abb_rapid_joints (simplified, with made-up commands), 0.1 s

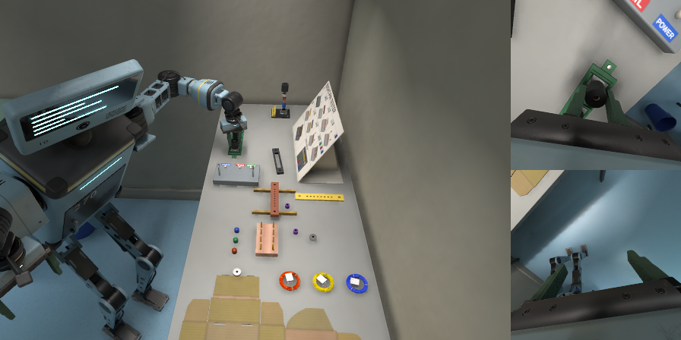R joints 33 116 23 125 126 -94 41, 340 -364 278, 0 0 -100, 0 -100 0, 110. L joints 125 109 -99 111 87 -86 -42, 300 594 49, 0 0 -100, -70 -72 0, 35. Torso joints 358. Base. Camera 968 -504 983, -35 68 -65, 89 45 0
T_ROB_R: MoveAbsJ [33.1,116.3,22.8,124.8,125.8,-93.8,40.8], v10, fine, tool0;
T_ROB_R: g_MoveTo 110.0;
T_ROB_L: MoveAbsJ [125.1,109.2,-98.7,111.3,86.9,-86.3,-41.8], v10, fine, tool0;
T_ROB_L: g_MoveTo 34.5;
Set_torso [358.0];
Set_base [0.0,0.0,0.0];

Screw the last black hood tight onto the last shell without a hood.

T_ROB_L: MoveAbsJ [125.1,109.1,-98.9,111.5,86.8,-86.1,-71.1], v20, fine, tool0;
T_ROB_L: g_MoveTo 29.4;
Set_base [-0.1,0.0,0.0];
